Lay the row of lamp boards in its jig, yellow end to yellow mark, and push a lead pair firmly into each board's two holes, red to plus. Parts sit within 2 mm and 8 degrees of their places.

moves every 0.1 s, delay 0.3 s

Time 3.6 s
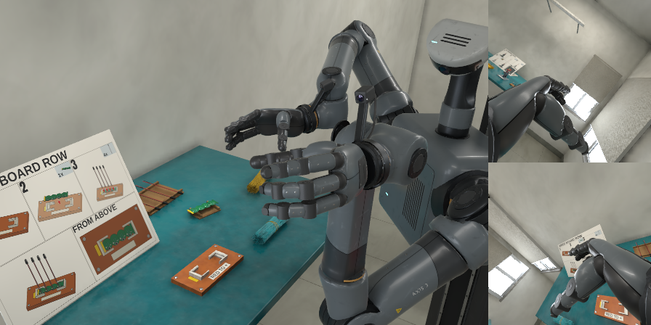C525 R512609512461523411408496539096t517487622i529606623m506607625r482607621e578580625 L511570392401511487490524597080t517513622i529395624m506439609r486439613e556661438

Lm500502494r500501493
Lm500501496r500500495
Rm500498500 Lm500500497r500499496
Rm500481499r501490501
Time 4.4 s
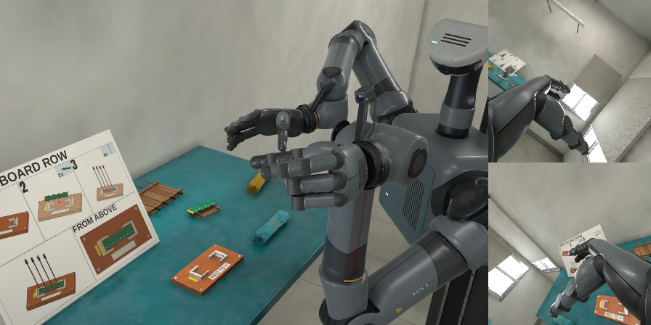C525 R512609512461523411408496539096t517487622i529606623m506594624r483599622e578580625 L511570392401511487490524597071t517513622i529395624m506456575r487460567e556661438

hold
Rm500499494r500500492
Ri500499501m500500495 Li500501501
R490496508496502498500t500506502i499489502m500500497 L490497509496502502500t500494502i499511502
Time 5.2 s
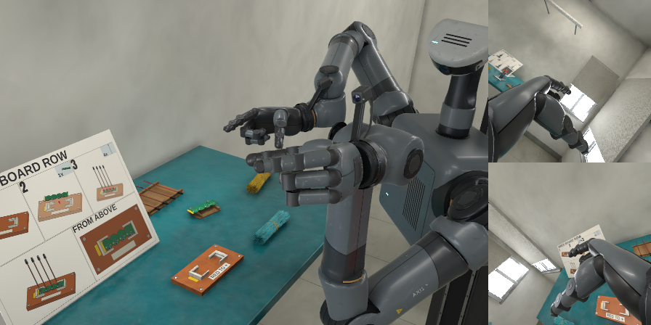C525 R507606515460519411409503542060t517493624i528594625m506544575r487540567e579583627 L506569396401507491493530595060t517507624i528406625m506456575r487460567e556662439

R472488529483505492500t500512486i499489487 L468493538486510505500t500488487i499511487e505506501
R476489528483504492500t500511485i499490492 L470495540486509504500t500489485i499510492e505505499
R478491528483504492500t500510490i499490498 L472497543485510503500t500490490i499509498
R480493528483504492500t500511496i499489500 L474500545485511503500t500490496i500504500
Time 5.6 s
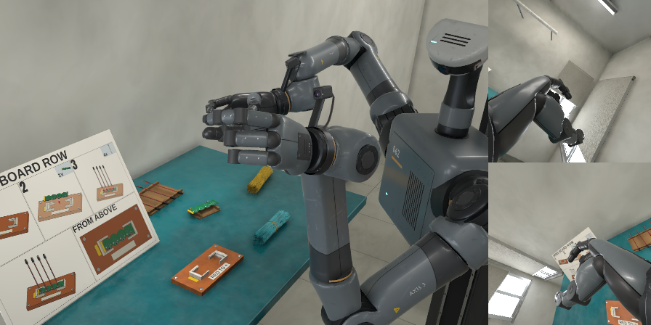C525 R493600528455503411414525545035t517509618i527578611m506544575r487540567e582589632 L490564413400501504503549587035t517491618i527422611m506456575r487460567e558664441

R482495527483504492500t500510499 L477503545485511502500t500498500i500503499m500500499
R484495525483503492500t500510500i499495500 L480505546485511501500t501491497i499511495m500500497r500500498
R485497525484503492500t500507500i500497500 L482508547485512500500t500498499i500501500m500501500r500500499e503501490
R486498525484504492500t500501500i500499499 L485511547486512499500t500498499i500499501m500500501r500500501e504500487
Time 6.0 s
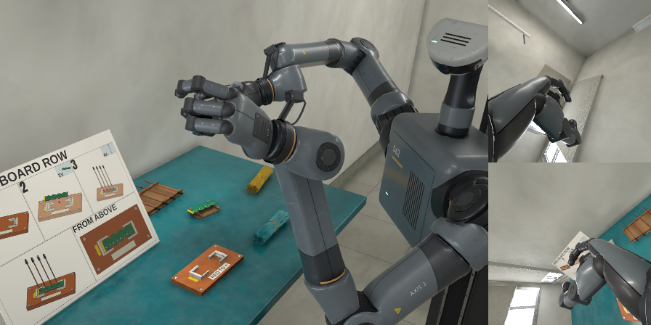C525 R484596538450489414420544541018t517521608i526566609m506544575r487540567e584593634 L480564430401500516512565575021t517480608i526430609m506456575r487460567e559665441

R488499524483504492500t500501498i499492497m500500498r500501499 L488514546486512498500t499501501i500495503r500500501e504499487
R489501523483504492500t500498500i500499500m500499500r500501500 L491515546487512498500i500498501e504498486
R490502523484504492500t500501500i500499500 L493518546487513497500e503496484
R490503523484504492500t501510497i499494497m500500499r500500499 L494520546487513496500e503495483
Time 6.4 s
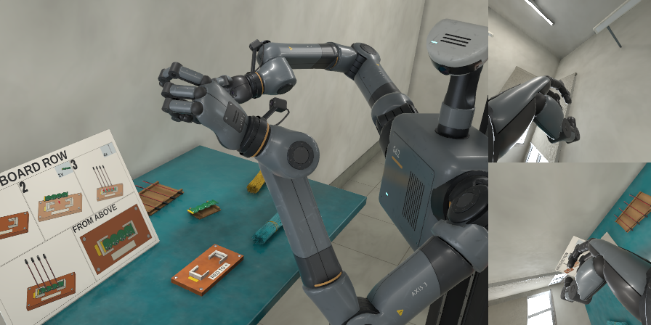C525 R477594549443475421429563531009t517528608i525562609m506544575r487540567e586597636 L472568450406506532524579556016t518477607i526432608m506457575r487460567e560666438

R490504523484504492500t500502500i500502501m500501500r500499500 L497522545487513496500
R491505521483504492500t500500501 L499523544487513496500
R492505520483504492500m500500501r500500501 L501524544487513495500
R493506520484504492500 L503525544487512494500
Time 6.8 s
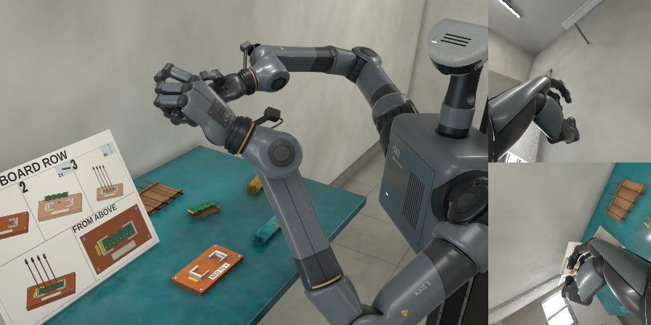C525 R471595560434464434442580515000t518533606i525557607m506544574r487540566e588600638 L468578473415520548538587531017t517477608i526431609m506456575r487460567e562664431

R493507520484505492500 L504526543487512494500
R493508520484505492500 L506527542487512493500
R493509519483505492500 L507527542487512493500
R494509518483505492500e503500500 L508528542487511492500
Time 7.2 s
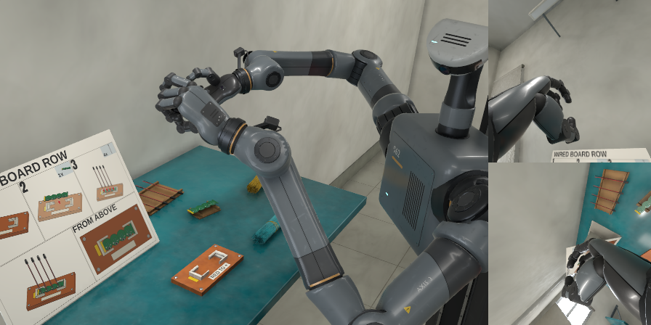C525 R467598570425459448453588498006t517530608i525562609m506544575r487540567e589602638 L469590493427537557549587507017t517477608i526431609m506456575r487460567e561659425

R494510517484505493500 L509528542487510492500
R494511517484505493500 L511528541487509491500
R494510516483505493500 L512528540486508491500e487478503
R494512516483505492500 L513528540486507490500
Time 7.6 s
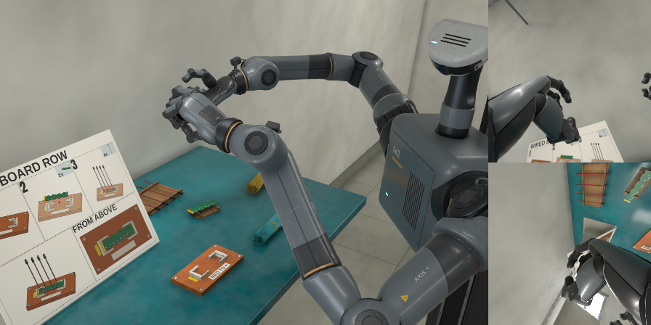C525 R464602578417458464464591479006t517530608i525562609m506544575r487540567e590603639 L472602512442555559557580482017t517477608i526431609m506456575r487460567e557652423

R494513515484506493500 L514529539486506490500
R494514515484506493500 L515529539486505490500
R495514514484505493500 L515529538486504489500
R495514513483505493500 L515531538485502489500
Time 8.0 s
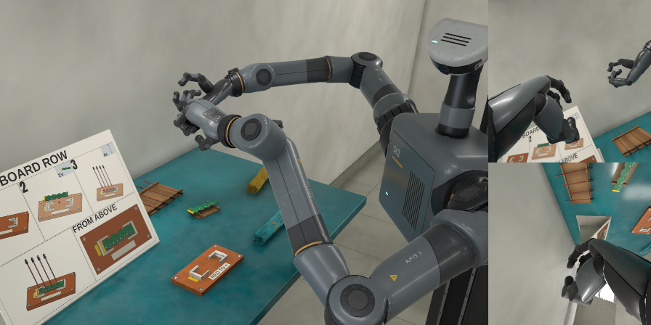C525 R461607585410461481472587459006t517530608i525562609m506544575r487540567e590603639 L478616529457574552565565461017t517477608i526431609m506456575r487460567e551643427

R495514513483506493500 L514532537485501489500
R495514512484506493500 L513534535486500489500
R495515511484505493500 L512537534487498489500
R494516511483505493500 L510539533487497490500
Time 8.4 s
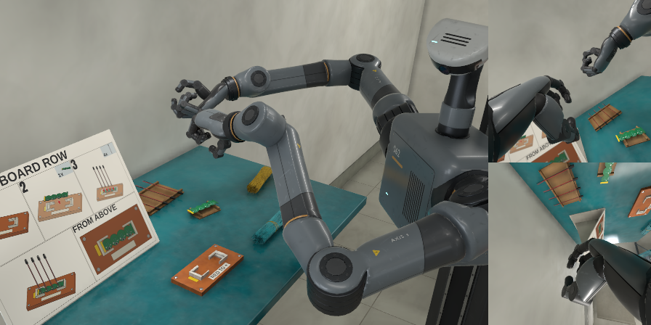C525 R458612591405468495477578442006t517530608i525562609m506544575r487540567e590605639 L483628543471588538572546448017t517477608i526431609m506456575r487460567e546639435

R494516511483506493500 L508541531488497491500e494492536
R495517510484506492500 L505543528489497492500
R496517508484505492500 L502545524490496492500
R496517507483505493500 L500546522491495493500
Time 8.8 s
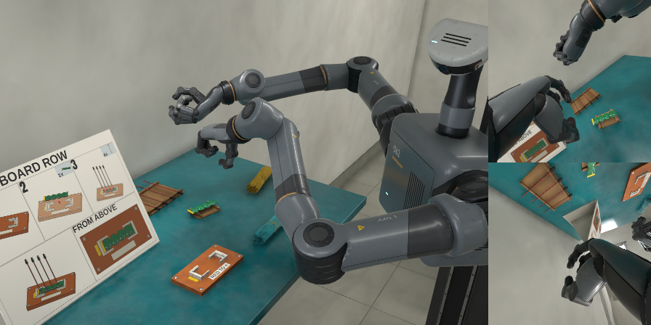C525 R455620597402482511480562424006t517530608i525562609m506544575r487540567e588607639 L488647559487598517580520443017t517477608i526431609m506456575r487460567e540634454

R495517508483505493500 L497547521492494494500
R495518508484505492500 L497536515494496496500
R496518507484505492500 L498516507
R497517505484505492500 L499502500500499500500
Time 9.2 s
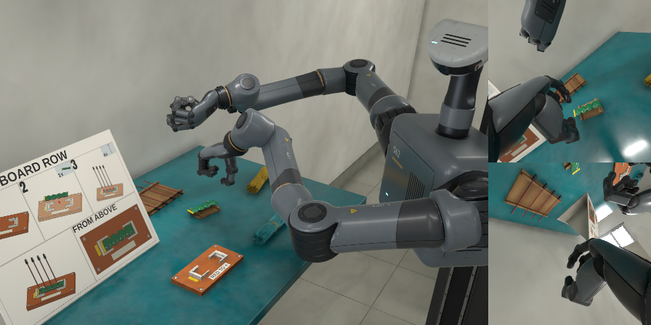C525 R453627600402496519481547414006t517530608i525562609m506544575r487540567e587609639 L489665567497600504584504446017t517477608i526431609m506456575r487460567e540634465

R497517504484505492500
R497518505484505491500
R497519505484505491500
R498518504484505491500
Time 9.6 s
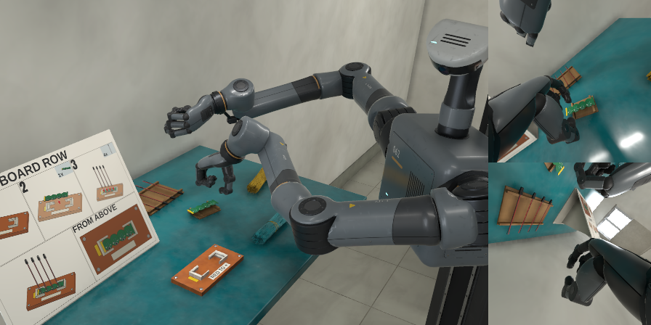C525 R451637603405516526479525405006t517530608i525562609m506544575r487540567e584612639 L488672570500600500586500449017t517477608i526431609m506456575r487460567e541635473

R498518504484505491500
R498518503485505490500
R499518503485505489500
R499516503486505489500
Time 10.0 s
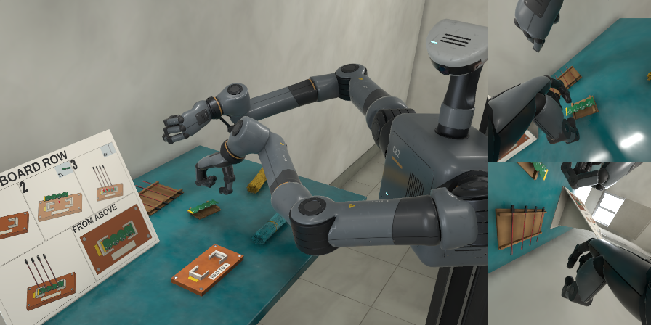C525 R450645605410534526475508403006t517530608i525562609m506544575r487540567e582613639 L488672570500600500586500449017t517477608i526431609m506456575r487460567e541635472

R500517502486505489500
R501516502486505489500
R501516503486504488500
R501515502486504488500
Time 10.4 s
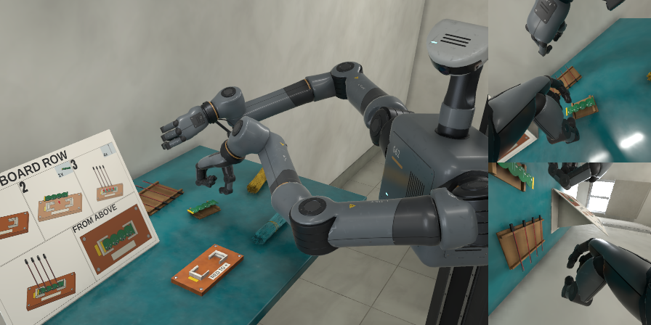C525 R449654606420556522467490406006t517530608i525562609m506544575r487540567e578611638 L488672570500600500586500449017t517477608i526431609m506456575r487460567e541635472

R502515501487505487500
R502514501488505487500
R502512502488505487500
R503512502488505486500
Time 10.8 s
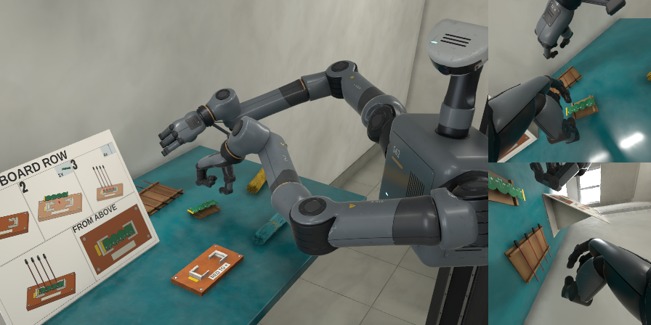C525 R450661607432572514460479411006t517530608i525562609m506544575r487540567e576610637 L488672570500600500586500449017t517477608i526431609m506456575r487460567e541635472

R504511502489505485500
R504511501490505485500
R504510501490506485500
R504509502490506485500
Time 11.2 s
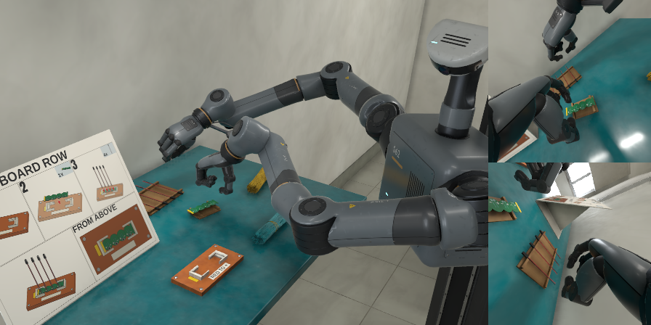C525 R452667607452588504447475419006t517530608i525562609m506544575r487540567e570611636 L488672570500600500586500449017t517477608i526431609m506456575r487460567e541635472

R504507502490506484500
R504506502491506484500
R504506502492506484500
R504505502492506484500
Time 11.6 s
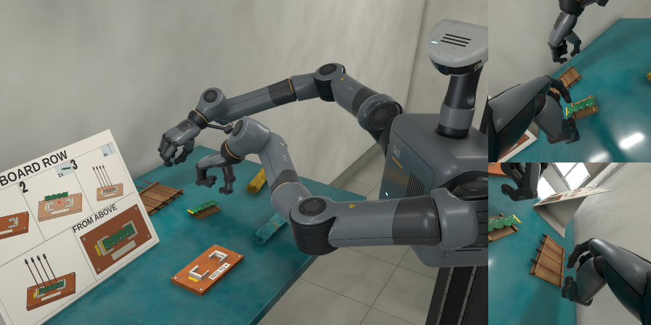C525 R454672607474596494435478427006t517530608i525562609m506544575r487540567e566613634 L488672570500600500586500449017t517477608i526431609m506456575r487460567e541635472

R504503502492506484500
R505503503493506484500
R505502504493507484500
R503500502495505488500
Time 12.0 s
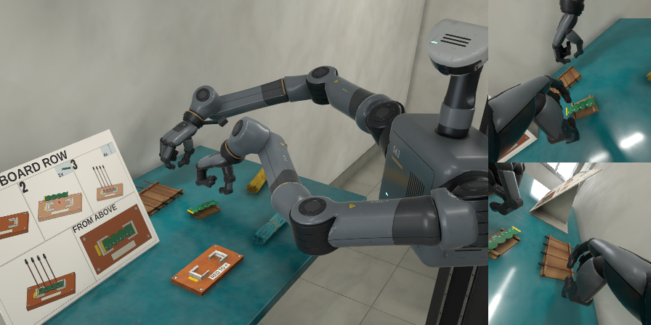C525 R456674608494599485426486434006t517530608i525562609m506544575r487540567e561614632 L488672570500600500586500449017t517477608i526431609m506456575r487460567e541635472

hold
hold
R501500500500500500500 L501500500
hold
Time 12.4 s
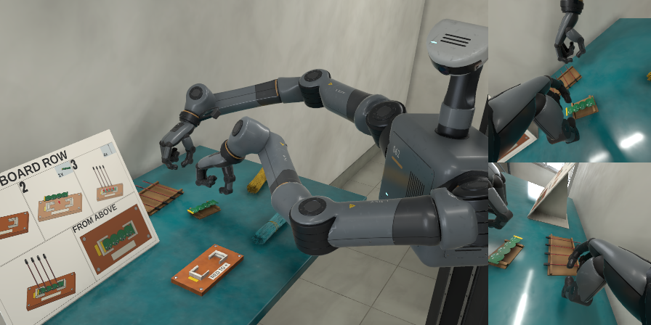C525 R458675609513596476420496441006t517530608i525562609m506544575r487540567e556616629 L488672570500600500586500449017t517477608i526431609m506456575r487460567e541635472

R500500500499501498500
R502500501497503492500
R503500502496505488500
R502499502497504492500
hold
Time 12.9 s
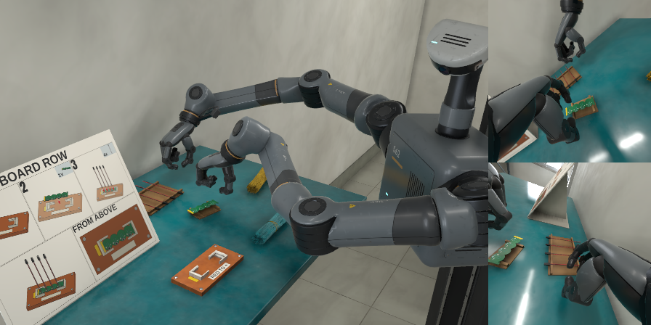C525 R459675609515596475419498442006t517530608i525562609m506544575r487540567e554616628 L488672570500600500586500449017t517477608i526431609m506456575r487460567e541635472

hold
L499501501
R500500500 L493510504
L487520509e502495512
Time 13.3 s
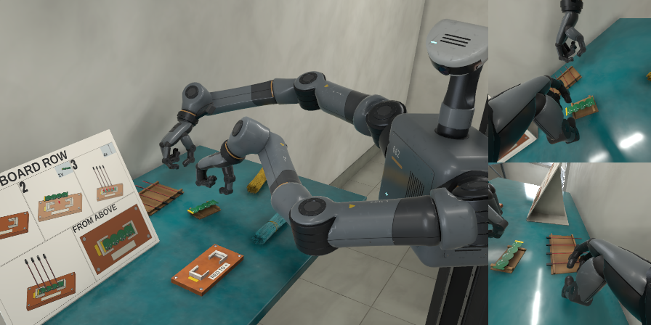C525 R460674609523593471417504445006t517530608i525562609m506544575r487540567e553617627 L488672570500600500586500449017t517477608i526431609m506456575r487460567e541635472

L484523510e501490514
L485521509500499500500e502489515
L489519506e502492513
L493517504e502494509
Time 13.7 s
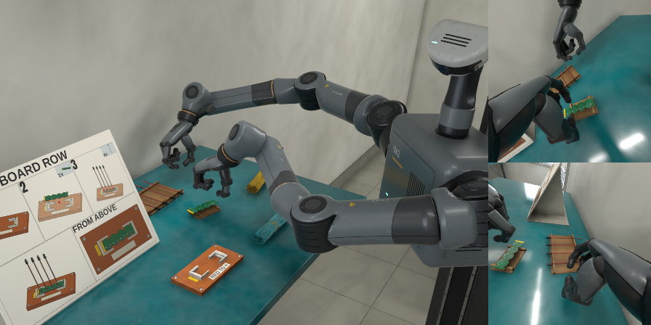C525 R460674609523593471417504445006t517530608i525562609m506544575r487540567e553617627 L484678572500600500586500449017t517477608i526431609m506456575r487460567e542633477

L496515502e501497506
L498512501e501499503
L499507500
hold
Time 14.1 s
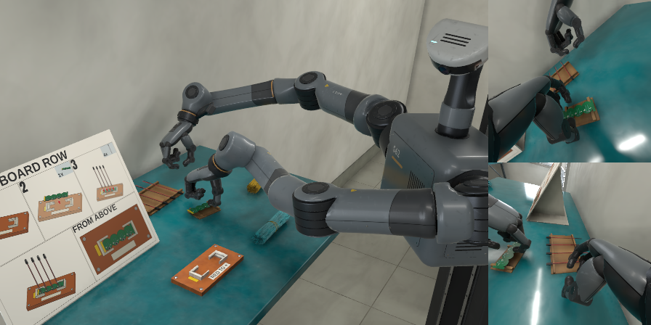C525 R460674609523593471417504445006t517530608i525562609m506544575r487540567e553617627 L480686575501600499586499450017t517477608i526431609m506456575r487460567e543631482

hold
hold
hold
Lt501497500i500503500
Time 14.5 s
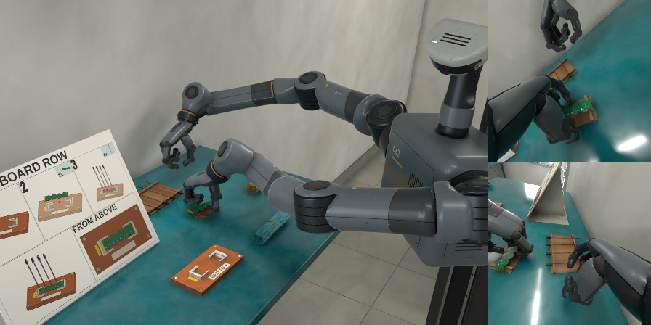C525 R460674609523593471417504445006t517530608i525562609m506544575r487540567e553617627 L480688575500600500586500450017t517477608i526431609m506456575r487460567e543631482

Lt500495500i499505500
Li499505500
Lt500497500i500505500
Lt500498500i499505500
Lt500502499i500501499
Lt501500499i500502498m500500499r500500499
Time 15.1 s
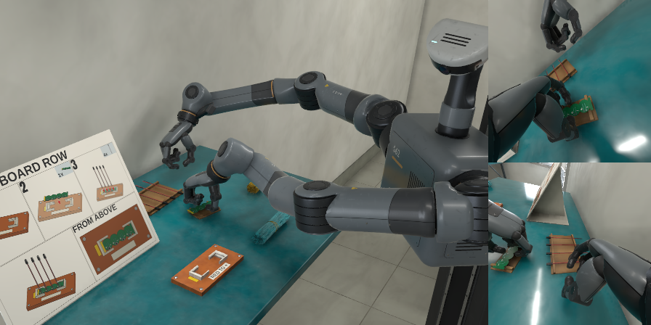C525 R460674609523593471417504445006t517530608i525562609m506544575r487540567e553617627 L480688575500600500586500450010t517473608i525436609m506456575r487460567e543631482

Lt501498498i500502498m500500497r500500497
Lt501496499i500504499
L500494500t500496499m500500497r500500497e498491499
L500488500i500505498m500500497r500500497e496483499
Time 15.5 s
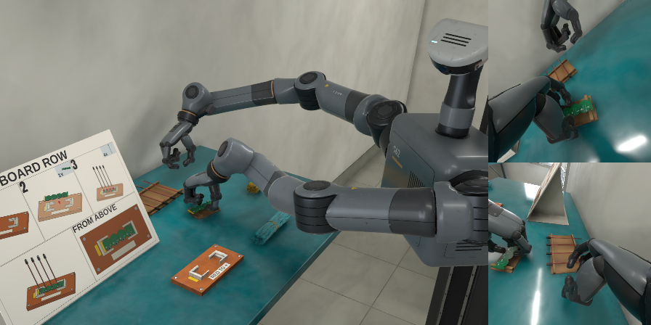C525 R460674609523593471417504445006t517530608i525562609m506544575r487540567e553617627 L480688575500600500586499450010t517474607i525438608m506456575r487460567e543631482

L500483500i500506498m500500497r500500497e496478498
L501482500t500496498m500500497r500500497e497478497
L500487499e498486498
Lm500500497r500499497e500495499
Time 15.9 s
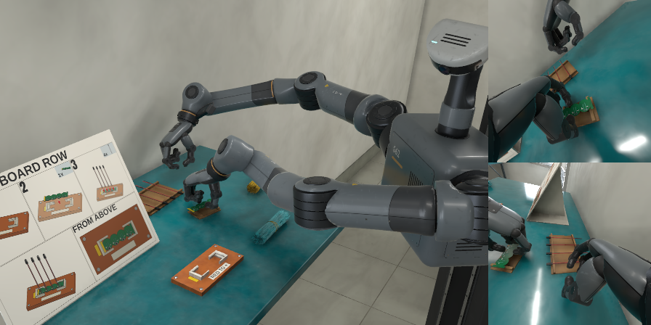C525 R460675609523593471417504445006t517530608i525562609m506544575r487540567e553617627 L480685575500600500587500450009t517473608i525438609m506456570r487460562e542625481

hold
Lm500500497r500499498
L501499497
L502491482500498499500
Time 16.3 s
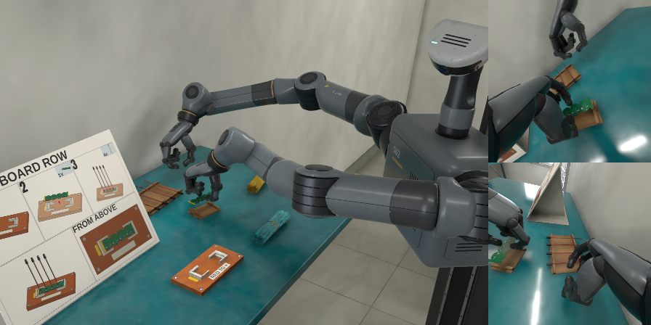C525 R460674609523593471417504445006t517530608i525562609m506544575r487540567e553617627 L480681575500600500586500450009t517472608i525438610m506456567r487459559e541621481

L502483464499496499500m500499498r500499499
L503480454498496499500e490484455
L506482450498496499500e493485452
L508487449497497500500e497488450
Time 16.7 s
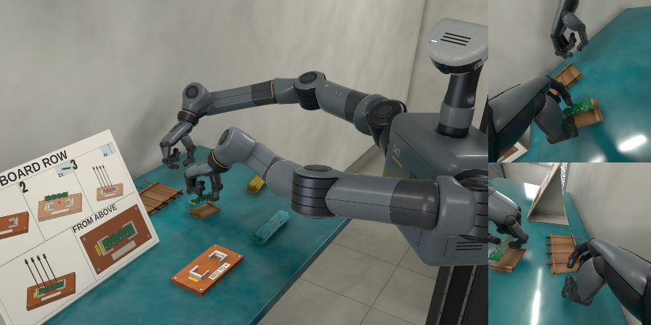C525 R460675610523593471417504445006t517530608i525562609m506544575r487540567e553617627 L480678570501600500587499451009t517472608i525438610m506456564r487458557e539619472

L510492448e501492449
L510497448498499501500e505495448
L510500447499499502500e509497448
L510506446500498502500e513501447
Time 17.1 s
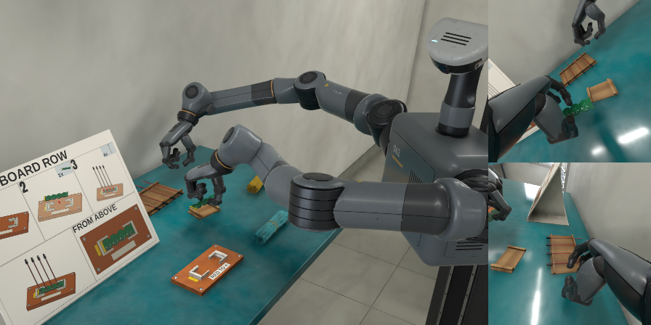C525 R460675609523593471417504445006t517530608i525562609m506544575r487540567e553616627 L483672549500600497590498456009t517472608i525438610m506455563r486457556e538614451

L509508446502496501500e518501448
L509512446503494500500
L507511450503494499500
L504507469502496499500
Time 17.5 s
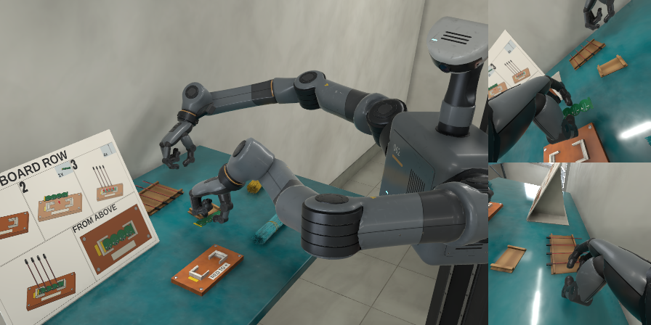C525 R460674609523593471417504445006t517530608i525562609m506544575r487540567e553617627 L488673526497600497591502458009t517472608i525438610m506455563r486457556e544614429

L502503489
hold
hold
L497510499
